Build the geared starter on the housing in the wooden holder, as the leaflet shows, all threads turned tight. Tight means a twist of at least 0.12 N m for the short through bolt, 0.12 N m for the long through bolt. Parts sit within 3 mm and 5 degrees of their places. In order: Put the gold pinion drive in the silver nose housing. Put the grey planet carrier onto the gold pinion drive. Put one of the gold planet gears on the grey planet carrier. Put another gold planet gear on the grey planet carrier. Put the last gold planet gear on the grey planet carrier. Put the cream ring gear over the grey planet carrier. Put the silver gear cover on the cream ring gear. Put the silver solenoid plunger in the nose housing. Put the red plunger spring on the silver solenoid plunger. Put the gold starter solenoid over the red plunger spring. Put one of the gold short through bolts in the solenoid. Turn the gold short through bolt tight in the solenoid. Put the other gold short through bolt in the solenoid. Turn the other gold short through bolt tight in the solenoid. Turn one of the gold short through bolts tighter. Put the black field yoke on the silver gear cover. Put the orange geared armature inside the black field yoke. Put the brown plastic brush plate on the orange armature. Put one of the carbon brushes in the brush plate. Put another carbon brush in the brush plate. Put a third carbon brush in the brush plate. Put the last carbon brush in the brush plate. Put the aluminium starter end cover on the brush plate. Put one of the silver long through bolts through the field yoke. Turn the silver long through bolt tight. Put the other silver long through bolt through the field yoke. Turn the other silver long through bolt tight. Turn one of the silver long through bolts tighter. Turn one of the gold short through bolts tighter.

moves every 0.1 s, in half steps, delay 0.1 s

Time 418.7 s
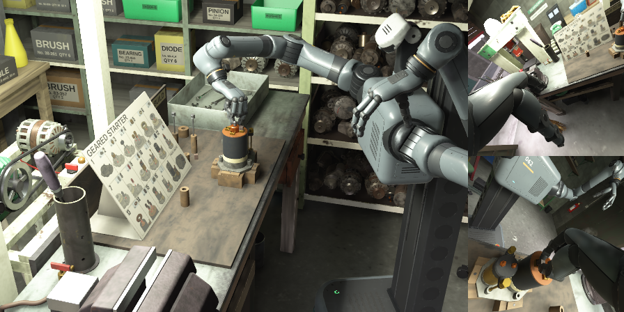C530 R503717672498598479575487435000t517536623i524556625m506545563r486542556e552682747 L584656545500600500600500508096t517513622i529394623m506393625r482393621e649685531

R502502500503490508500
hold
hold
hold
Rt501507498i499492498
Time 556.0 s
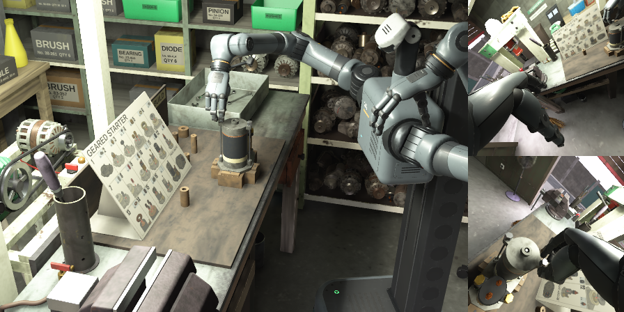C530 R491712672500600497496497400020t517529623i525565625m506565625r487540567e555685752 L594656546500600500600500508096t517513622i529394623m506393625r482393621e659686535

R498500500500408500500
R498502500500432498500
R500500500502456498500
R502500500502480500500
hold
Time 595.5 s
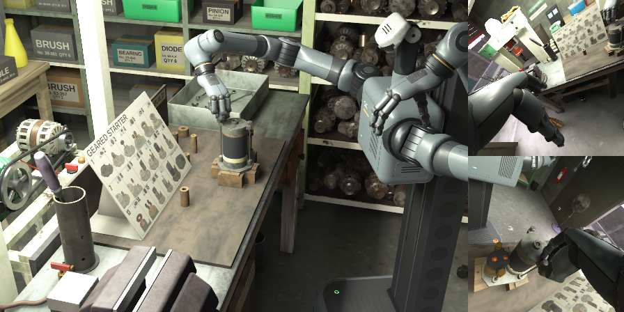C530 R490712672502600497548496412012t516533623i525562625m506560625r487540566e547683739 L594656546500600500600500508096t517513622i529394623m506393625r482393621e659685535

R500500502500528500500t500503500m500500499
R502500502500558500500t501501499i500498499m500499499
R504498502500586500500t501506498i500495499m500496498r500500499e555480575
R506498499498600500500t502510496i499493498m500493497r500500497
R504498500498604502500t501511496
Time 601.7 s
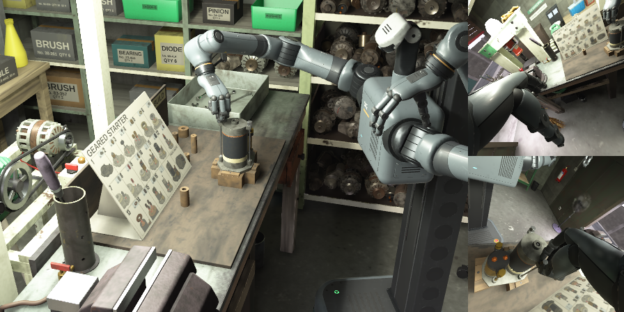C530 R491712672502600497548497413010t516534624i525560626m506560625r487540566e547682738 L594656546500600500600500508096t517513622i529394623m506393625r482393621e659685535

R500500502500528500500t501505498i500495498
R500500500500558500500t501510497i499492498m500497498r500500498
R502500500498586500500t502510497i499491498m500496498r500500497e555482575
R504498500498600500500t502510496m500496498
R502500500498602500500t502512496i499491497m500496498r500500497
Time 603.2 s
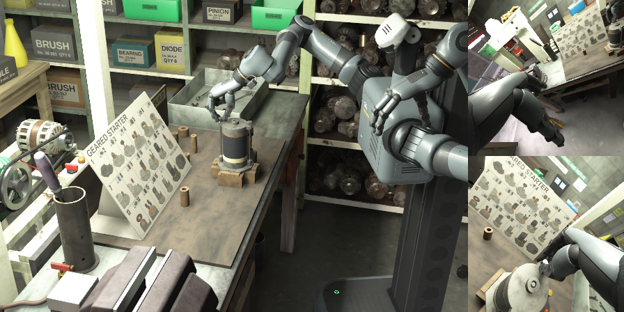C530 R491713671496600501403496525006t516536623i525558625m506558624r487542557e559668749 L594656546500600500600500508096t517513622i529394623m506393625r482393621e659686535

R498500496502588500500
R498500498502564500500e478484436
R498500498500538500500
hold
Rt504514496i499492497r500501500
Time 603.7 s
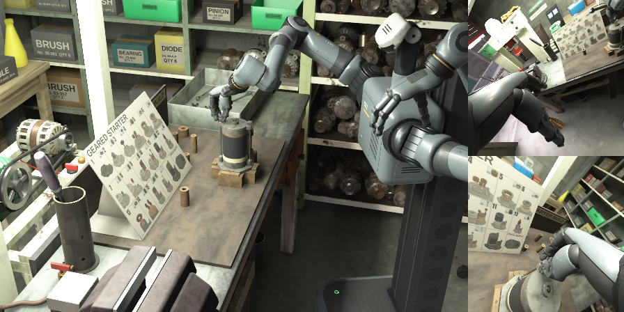C530 R490713671496600504434495575006t515536623i524558625m506558624r486542556e551663731 L594656546500600500600500508096t517513622i529394623m506393625r482393621e659686535

R500500500500500498500
hold
Rt504513496
Rt503510497i499493498m500497499
hold
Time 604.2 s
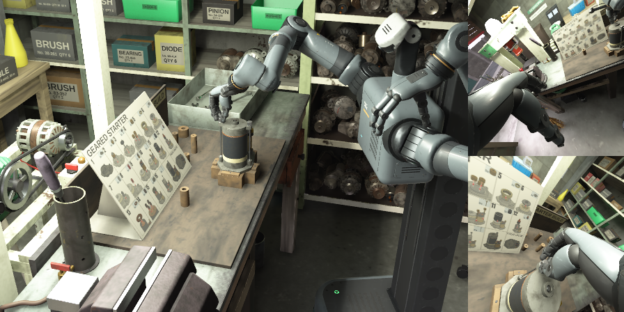C530 R490713671497600504434495575006t516536623i525558625m506558624r486543556e551663731 L594656546500600500600500508096t517513622i529394623m506393625r482393621e659686535

hold
R498500498
hold
Rt503511497
hold
Rt501505499i500497499m500499499
Rt500499500i500501500m500501500
hold
Rt500498500i500502500m500502500
Rt500498500i500502500m500502500
Rt500496500i500504500m500504500
Rt501494500i500505500m500506500r500498504
Rt501494500m500506500r500497506
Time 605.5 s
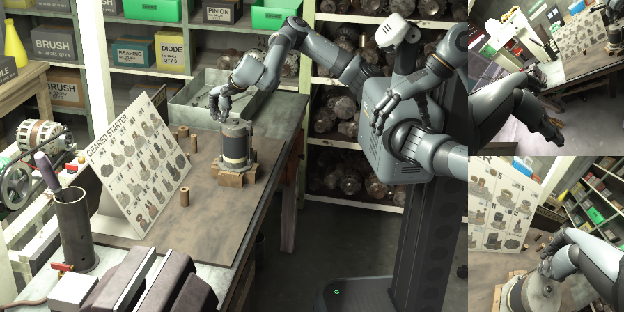C530 R490712670497600504434495575013t516533624i525562625m506561624r486543556e551663731 L594656546500600500600500508096t517513622i529394623m506393625r482393621e659686535

Rt501495500i500501499m500502500r500498507
Rt501496500r500499506
Rr500500504
Rm500499500r500500503
R500500500500492500500
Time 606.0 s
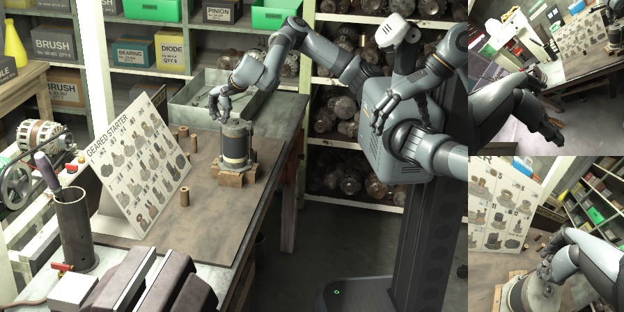C530 R490712670497600504434495575022t517527623i525564624m506565624r487540565e551663731 L594656546500600500600500508096t517513622i529394623m506393625r482393621e659686535

R502500500500480500500
R502500502500452500500t500500501e520500544
R502500504500420500500
R505500506500402500500t499501500
R503500506500396500500t499501500e550520586
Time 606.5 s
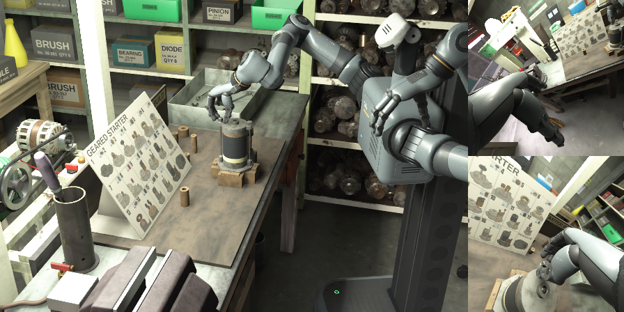C530 R490712670497600503413496549022t518527624i525565624m506565624r487540566e555664740 L594656546500600500600500508096t517513622i529394623m506393625r482393621e659685535

R503500506500396500500
R502500504500398500500t499501500
R500500504498400500500
R498500504498404500500
R497500506498406500500
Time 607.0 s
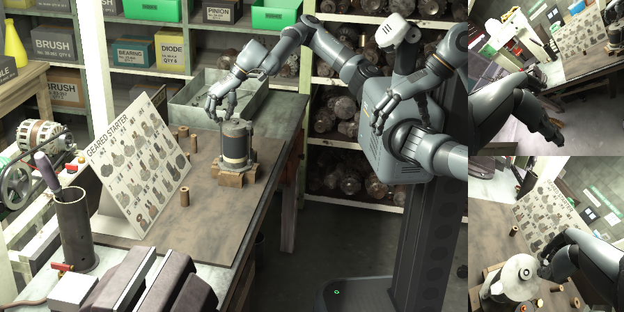C530 R491713671497600500409497458020t517528624i525565624m506565624r487540566e566670757 L594656546500600500600500508096t517513622i529394623m506393625r482393621e659686535

R496500504498406500500
R498500502498404500500
R498498500500402500500
R496498500500398500500
R496500500500396498500
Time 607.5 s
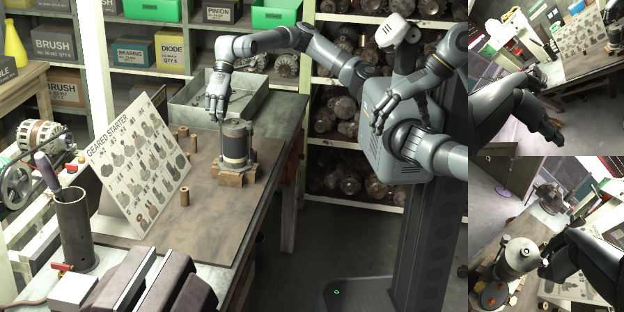C530 R491712672499600497475497403020t516529624i525565624m506565624r487540566e561677756 L594656546500600500600500508096t517513622i529394623m506393625r482393621e659686535

R498502500500406498500
R498502500502428498500
R500500500502454500500
R502498500502478500500
hold
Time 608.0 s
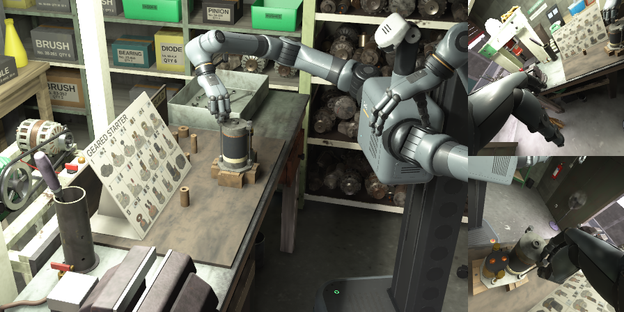C530 R490713672502600496546496411020t516529624i525565624m506565624r487540566e547683739 L594656546500600500600500508096t517513622i529394623m506393625r482393621e659686535

hold
hold
hold
R500502502t500505500i500497500m500496500
Ri500496500m500495500
Rt500505500m500495500
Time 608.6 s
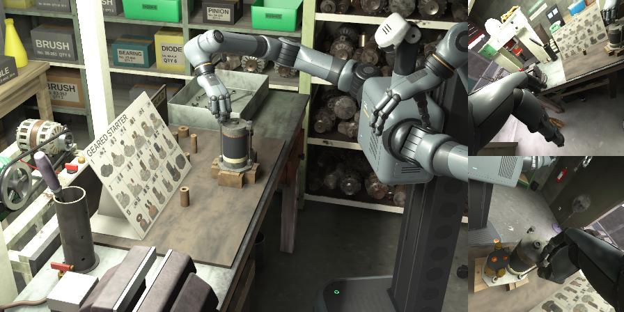C530 R490712672502600497548496413019t516529624i525564624m506564624r487540566e547683739 L594656546500600500600500508096t517513622i529394623m506393625r482393621e659685535

Rt500505500i500496500m500495500
Rt500505500i500496500m500500499
R500500500500502500500t500503500i500501500m500501500
R500500500500512500500t501510497i500496499m500495498r500500499
R500500500500526500500t502517493i499492497m500490496r500500497e517492527
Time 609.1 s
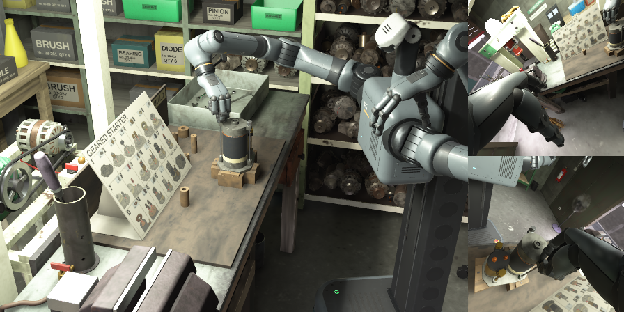C530 R490713672502600497548496412010t516535624i525561625m506561625r487540566e547683739 L594656546500600500600500508096t517513622i529394623m506393625r482393621e659685535

R502498500500548500500t503518493i499490497m500489496
R502498500498568500500t503518493i499490497m500489496r500500497
R502498500498578500500r500500497e552478563
R502498500498580502500t502521492i499489496m500489495
R502498498500580502500t503523490i499487495m500488494r500500497
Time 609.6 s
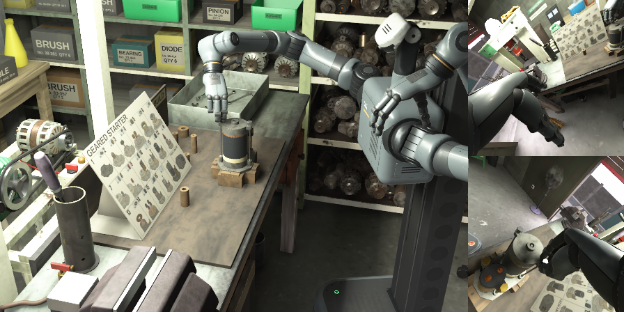C530 R491713672501600496501496400006t517537623i525560625m506558625r487540563e556680751 L594656546500600500600500508096t517513622i529394623m506393625r482393621e659686535

R502498498500580500500t503526489i499486495m500487494r500500497
R502498498498580500500
R500498498498580500500r500501497
R500498498500580500500
R500498496500580500500e501480492
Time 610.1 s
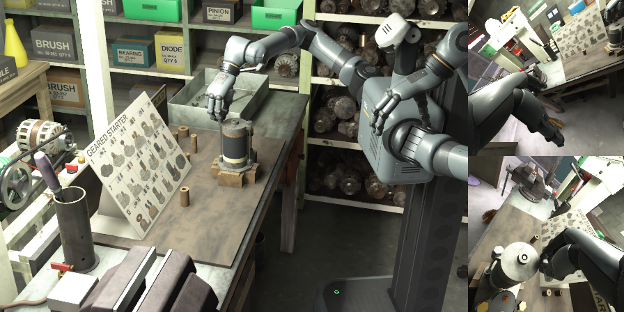C530 R491713671497600497434496425006t516537623i525559625m506558625r487541558e567674759 L594656546500600500600500508096t517513622i529394623m506393625r482393621e659685535

R498498496498580500500m500487493r500501499
R498498496498580500500
R498498496500580500500
R498498496500582500500t508526489r500501500e465478449
R498498496500582500500
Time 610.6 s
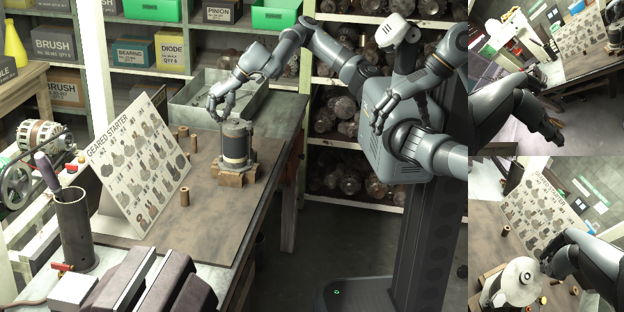C530 R491713671496600500401496489005t513537623i525559625m506557624r486542556e563670754 L594656546500600500600500508096t517513622i529394623m506393625r482393621e659685535

R496500496500580500500
R496500496500580500500
R496500496500578498500e465484427
R496500496500564498500
R496500496500548500500e485484451
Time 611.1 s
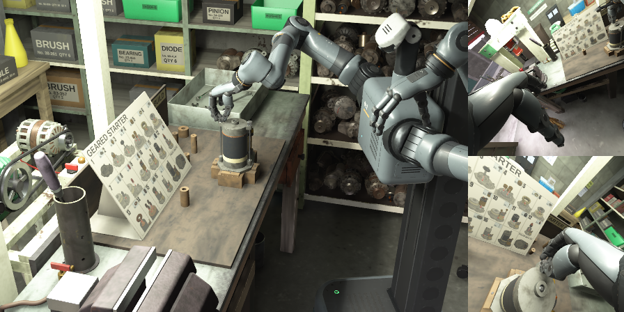C530 R491713671497600503419495559005t514537623i525559625m506556624r486543557e553665737 L594655546500600500600500508096t517513622i529394623m506393625r482393621e659686535

R496500498500528500500t509526489m500489495
hold
hold
hold
hold
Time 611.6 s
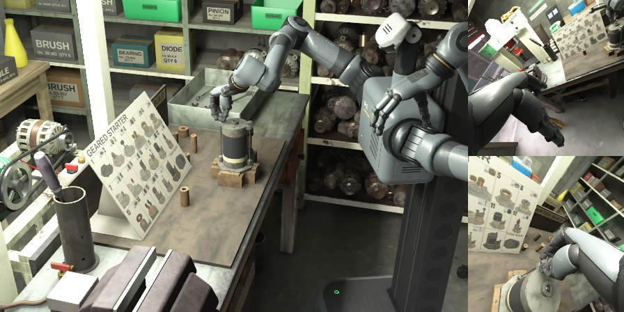C530 R491713671497600504435495576005t516537623i525559625m506555624r486543557e551663731 L595656546500600500600500508096t517513622i529394623m506393625r482393621e659685535

hold
Ri499485494m500492496
hold
hold
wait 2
Rt504522491i499488495m500494496
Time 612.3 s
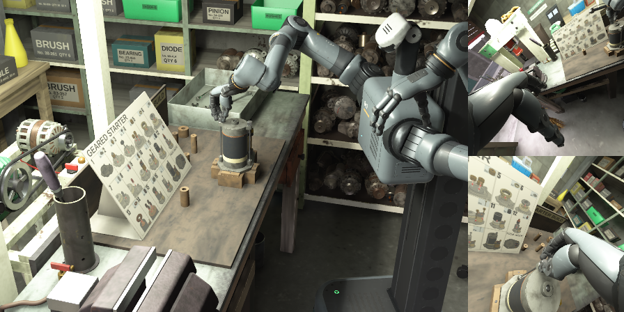C530 R491713671497600504435495575004t517537623i525559625m506555624r486543557e551663731 L595655546500600500600500508096t517513622i529394623m506393625r482393621e659685535

Rt501508498i500495499m500498499
Rt500499500i500501500m500501500
Ri500501500m500501500
Rt501498500i500502500m500502500
Rt501499500i500502500m500502500
Rt501496500i500505500m500506500r500500501
R500502498t500495500i500503500m500508500r500499505
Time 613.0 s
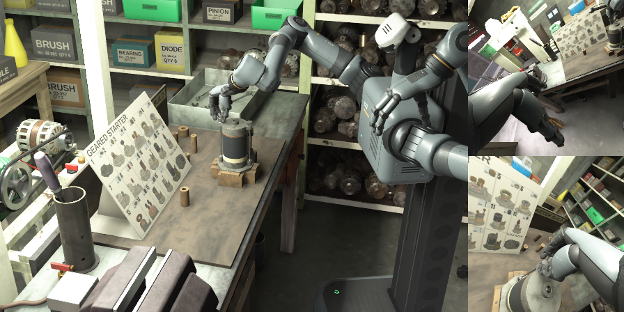C530 R490712671497600504435495576012t517533624i525562625m506558624r486543557e551663731 L594656546500600500600500508096t517513622i529394623m506393625r482393621e659685535

Rm500508500
Rm500504500r500499505
Rm500500501r500499505
Rt500497499m500498500
R500502500500498500500t499497500r500499504
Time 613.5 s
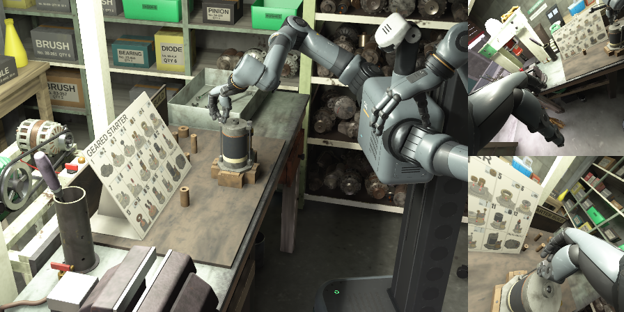C530 R490712670497600504435495575020t517530624i525565625m506566625r487541564e551663731 L594656546500600500600500508096t517513622i529394623m506393625r482393621e659685535

R500500500500490500500r500499502
R502500500500476500500
R502500502500444500500
R502500504500414500500e537510577
R503500506500402500500
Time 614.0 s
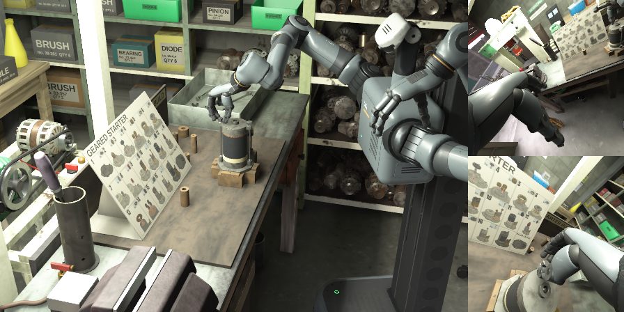C530 R490712670496600503415496553021t517528623i525565625m506565624r487540567e553664736 L594656546500600500600500508096t517513622i529394623m506393625r482393621e659685535

R505500506500398500500
R502500504500396500500t500501500e549522574
R500500504500396500500
R501500506500400500500
R499500506498404500500
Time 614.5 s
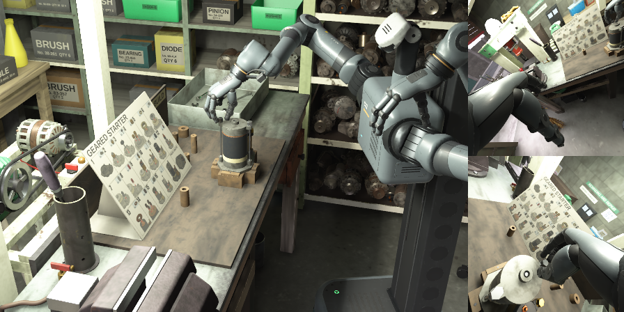C530 R491713671497600500407497462020t517528623i525565625m506565624r487540567e565669756 L594656546500600500600500508096t517513622i529394623m506393625r482393621e659685535

R498500504498406500500
R496500502498406500500e480532496
R496500502498404500500
R496500502500400498500
R498498500500398498500
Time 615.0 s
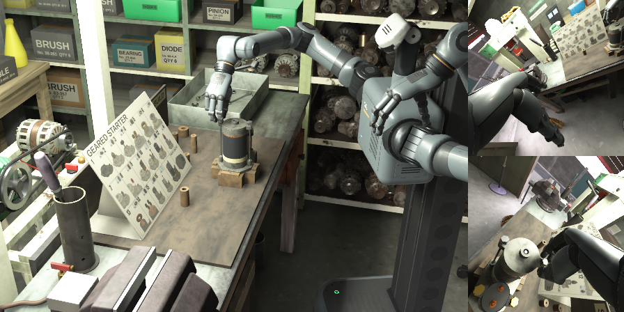C530 R491713672498600497470496405020t517529623i525565625m506565624r487540567e563676758 L594656546500600500600500508096t517513622i529394623m506393625r482393621e659686535

R498500498500396498500
R498500500500410498500e441518423
R498500500500434498500
R500498500502460500500
R502500500502482500500
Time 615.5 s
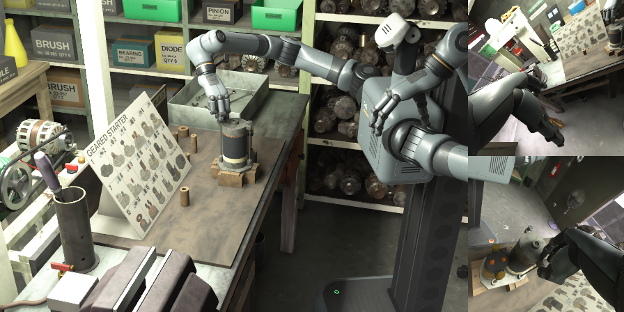C530 R490713672502600496545496411020t517529623i525565625m506565624r487540567e548683741 L594656546500600500600500508096t517513622i529394623m506393625r482393621e659685535

hold
hold
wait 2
Rt500504500i499493499m500495500
R500500502
Rt500504500m500495500
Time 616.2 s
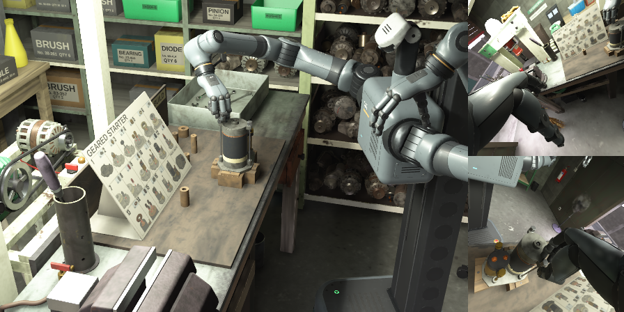C530 R490713672502600497548496413018t517529623i525564625m506564624r487540567e547683738 L594656546500600500600500508096t517513622i529394623m506393625r482393621e659685535

Rt500504500i500500499m500495500
Rt500504500i500501500m500499500
R500500502500502500500t500504500m500501500
R500500502500512500500t501504499i500498500m500497499
R500500500500526500500t502513495i499492497m500490496r500500498
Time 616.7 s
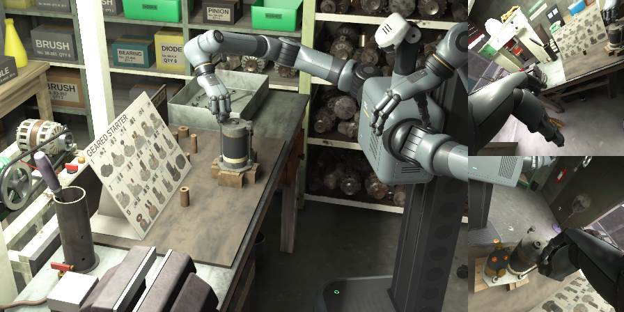C530 R490713672502600497548496412010t517535624i525562625m506560625r487540567e547683739 L594656546500600500600500508096t517513622i529394623m506393625r482393621e659685535

R502500498500548500500t503521491i499487495m500486493r500500497
R502498500500568500500t502516494i499491497m500489495e546480562
R502498500498578502500m500491496r500500497
R504498500498580502500t502517493i499491497m500490495r500500497
R502498500498580500500t502520492i499490496m500489494
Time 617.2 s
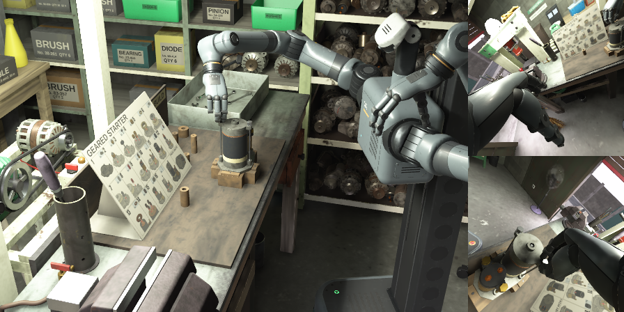C530 R491713672500600497502497400007t517536623i525560624m506558624r487540563e556680751 L594656546500600500600500508096t517513622i529394623m506393625r482393621e659686535

R502498498498580500500t503522491i499489496m500487494r500500497
R502498498500580500500t503523490i499488495
R502498498500580500500t503521491i499490496m500488494r500501497e527472512
R500498498500580500500t504523490i499489496m500486493
R500498498498580500500r500501498
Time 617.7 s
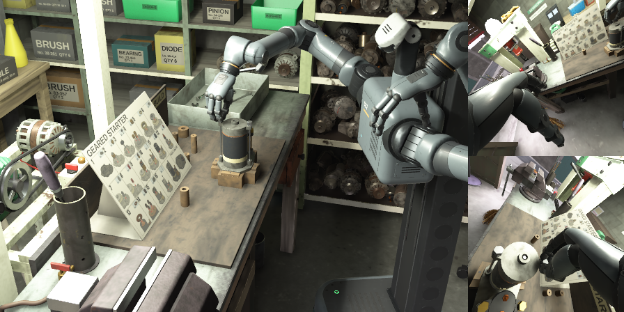C530 R491713671498600498434497425006t516536623i525558624m506558625r487541559e566674759 L594656546500600500600500508096t517513622i529394623m506393625r482393621e659685535

R498498498498582500500t504521492i499491497m500487494r500501498
R498498498500582500500t504519493i499493497m500488494
R498498496500580500500t505515495i500495498m500489495r500501499e470480461
R498498496500580500500
R498498498500580500500t506517494r500501500
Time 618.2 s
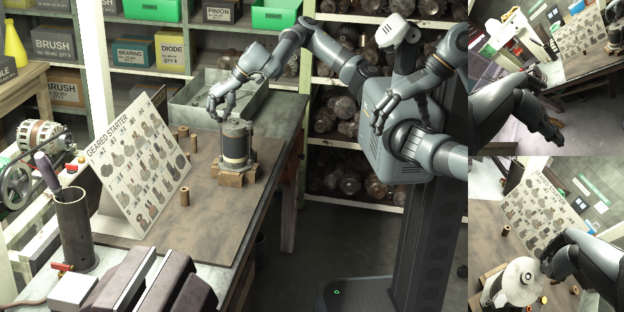C530 R491713671496600500401496489005t514537623i524557623m506558625r487542556e563670754 L594656546500600500600500508096t517513622i529394623m506393625r482393621e659685535

R498498498500580500500t506520492i500494498m500488494
R496498498500582500500t506522491i499493497m500487493e463480429
R496500498500578500500t506519492i499494498m500488494
R498500498500564500500t506522491i499493497m500487493
R498500500500548500500t507523490m500486492e486486453
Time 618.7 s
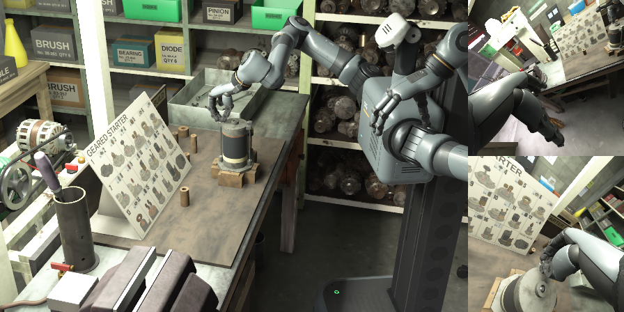C530 R491713670497600503419495559004t515537622i524556623m506558625r486543556e553665737 L594656546500600500600500508096t517513622i529394623m506393625r482393621e659685535

R498500500500526500500t507524490i499492497m500484492
hold
R500498500498502498500t508524490
hold
hold
